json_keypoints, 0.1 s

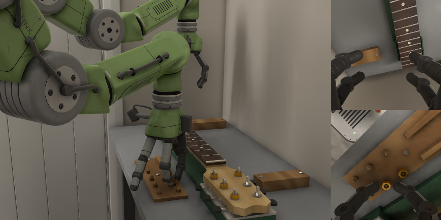R 335 44 887, -1 0 -100, 62 78 0, 126, tips 18 -104 128, 18 103 128, -18 18 147, -18 -18 146. L 482 413 1014, 0 0 -100, -97 26 0, 66, tips 19 41 146, 18 -41 146, -18 -41 146, -18 41 146. Base. Camera 159 -706 1222, 22 94 -24, 97 -23 0
{"right": {"points": [335.8, 44.1, 1006.5, 289.8, -13.0, 886.7, 380.6, 101.5, 886.3], "thumb": [18.4, -103.6, 128.0], "index": [18.4, 103.5, 128.1], "middle": [-18.4, 18.2, 147.1], "ring": [-18.4, -18.1, 146.3]}, "left": {"points": [482.2, 412.5, 1134.2, 440.9, 423.7, 1014.2, 523.8, 401.5, 1014.3], "thumb": [18.6, 40.8, 146.0], "index": [18.4, -41.0, 146.5], "middle": [-18.4, -41.2, 146.3], "ring": [-18.4, 40.9, 146.3]}, "base": [0.0, 0.0, 0.000]}

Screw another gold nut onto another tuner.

{"right": {"points": [335.4, 44.2, 1003.1, 289.8, -12.8, 883.1, 380.5, 101.8, 883.2], "thumb": [18.4, -103.4, 128.0], "index": [18.4, 104.0, 128.7], "middle": [-18.4, 17.9, 147.4], "ring": [-18.4, -18.0, 146.4]}, "left": {"points": [482.1, 412.5, 1134.3, 440.4, 423.7, 1014.3, 523.9, 401.4, 1014.4], "thumb": [18.6, 40.9, 146.1], "index": [18.4, -41.8, 146.5], "middle": [-18.4, -42.0, 146.3], "ring": [-18.4, 41.8, 146.3]}, "base": [0.2, 0.1, 0.000]}
